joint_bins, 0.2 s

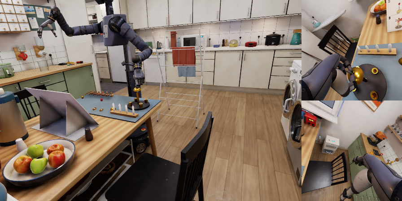R joints 85 19 -57 90 49 -103 55, 608 -59 1313, 0 0 -100, 100 0 0, 96, tips 15 -12 123, 21 106 124, 4 106 125, -13 107 122, -28 104 102. L joints -42 17 52 105 24 -55 37, 162 634 904, 7 -3 -100, -34 -94 1, 4, tips 18 -33 107, 19 -58 108, 6 -45 62, -10 -42 56, -22 -42 51. Torso joints 867. Base. Camera 719 1753 1270, -48 -80 -35, -84 53 -7

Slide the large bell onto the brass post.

129 128 128 128 128 128 128 255 128 128 128 128 128 128 128 128 128 128 128 128 128 128 128 129 128 123 121 125 135 129 0 128 128 128 128 128 128 128 128 128 128 128 128 128 128 128 127 128 128 128
